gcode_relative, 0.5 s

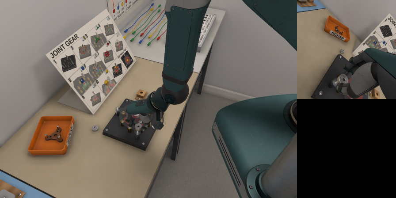R 302 362 104, -1 0 -100, 59 81 -1, 18, tips 15 29 124, 24 62 125, 6 63 125. Base. Camera -177 401 733, 69 -11 -72, -15 -99 1

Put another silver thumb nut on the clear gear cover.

G91 G1 X2.8 Y2.2 Z-9.9 A0.1 B0.1 C-0.2 S3.6
